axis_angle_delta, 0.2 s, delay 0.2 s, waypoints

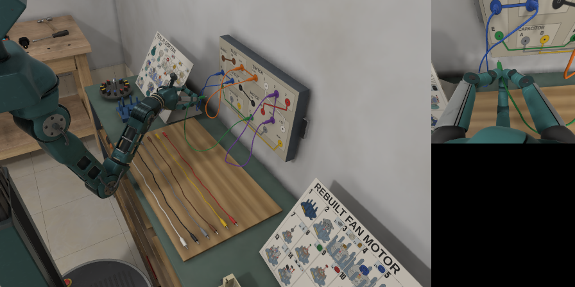R 602 194 1059, 95 2 -32, -16 -83 -53, 0, tips 0 -11 152, 5 3 155, -6 3 155. Base. Camera 121 -834 1766, 38 67 -63, 88 -48 2

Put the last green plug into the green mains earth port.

position: 2.0 0.6 1.4; rotation: -0.36 -0.64 -0.68 8.1; thumb: 0.0 0.7 -0.2; index: -1.3 -0.8 -0.8; middle: 1.3 -0.8 -0.8
base: 0.0 0.0 0.0
